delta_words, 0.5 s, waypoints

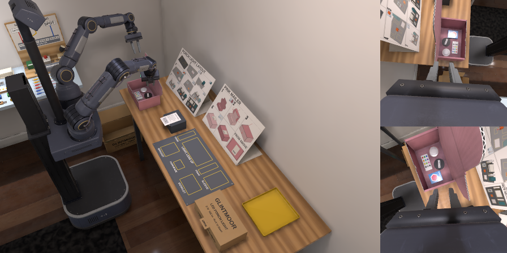R -241 1265 1548, -7 94 33, 98 0 21, 26. L -355 1216 1842, 24 85 -48, -89 -1 -46, 26. Base. Camera 1485, 1 73 68, 100 -1 0

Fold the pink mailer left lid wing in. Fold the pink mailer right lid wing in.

R right 74 up 13 near 13 ccw 14 L right 20 down 41 away 25 tipaway 0 close 1 B500500500
